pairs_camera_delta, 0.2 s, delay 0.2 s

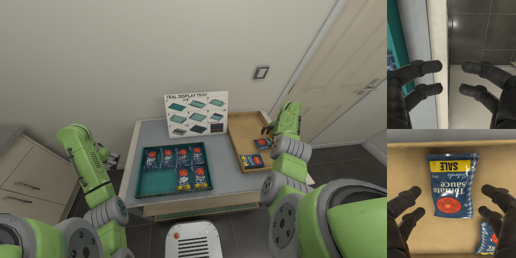R 493 66 844, 0 65 76, 11 75 -65, 87, tips 19 -51 146, 18 51 147, -18 51 146, -18 -51 146. L -430 188 660, 0 65 76, -100 7 -6, 24, tips 19 20 131, 18 -20 131, -18 -20 131, -18 19 130. Base. Camera 759, 0 -65 -76

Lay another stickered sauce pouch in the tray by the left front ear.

R: position x=-1 y=+24 z=+28 rotation rx=+0.1 ry=+0.1 rz=+0.0 grip=+1 thumb thumb_x=+0 thumb_y=+0 thumb_z=+0 index index_x=+0 index_y=+0 index_z=+0 middle middle_x=+0 middle_y=+0 middle_z=+0 ring ring_x=+0 ring_y=+0 ring_z=+0 | L: position x=+0 y=+0 z=+0 grip=+1 thumb thumb_x=+0 thumb_y=+0 thumb_z=+0 index index_x=+0 index_y=+0 index_z=+0 middle middle_x=+0 middle_y=+0 middle_z=+0 ring ring_x=+0 ring_y=+0 ring_z=+1 | base forward=+0 left=+0 turn_left=+0.0
